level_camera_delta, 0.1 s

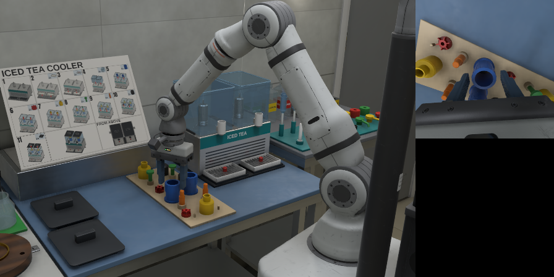R -89 625 1304, 0 100 0, -91 0 42, 58. Camera 691, 1 35 94, 100 -2 0

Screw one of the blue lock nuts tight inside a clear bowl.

R501508500500500500500
